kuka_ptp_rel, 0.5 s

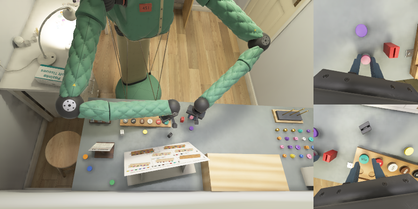R joints 67 37 -97 111 64 -77 72, 635 -72 66, 1 0 -100, 11 -99 0, 36. L joints 69 38 -102 104 66 -71 24, 671 112 26, 0 0 -100, -75 -66 0, 27. Torso joints 837. Base. Camera 918 -395 1143, -34 26 -90, 41 91 10

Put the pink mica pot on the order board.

R: PTP_REL {A1 2.49, A2 8.21, A3 0.09, A4 1.16, A5 3.22, A6 1.71, A7 -9.28}
L: PTP_REL {A1 2.57, A2 -3.23, A3 1.23, A4 5.45, A5 1.36, A6 -4.91, A7 7.12}
L: GRIP(19.8)
SET_torso({t1 1.2})
